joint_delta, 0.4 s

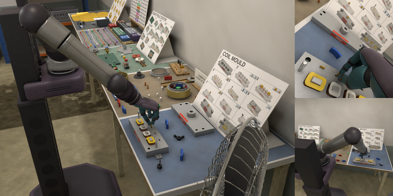R joints 102 56 48 111 -3 8 -70, 363 -353 56, 7 -4 -100, 100 -7 7, 0, tips 15 41 124, 16 55 126, 6 45 66, -10 42 58, -21 41 53. Torso joints 695. Base. Camera 46 -1335 706, 26 85 -46, 95 -32 -4

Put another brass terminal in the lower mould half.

R497501495504502487504500t501507498i501494498m500500500r500500500l501500500 B500500500
